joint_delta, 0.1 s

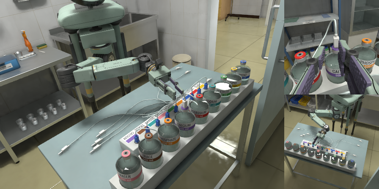R joints 39 101 -82 124 25 -75 -89, 819 204 218, 96 18 -19, 17 -98 -7, 26. Torso joints 585. Base. Camera 1464 -99 666, -82 21 -53, 31 94 -12

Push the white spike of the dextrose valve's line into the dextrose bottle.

R473508556525622417522500
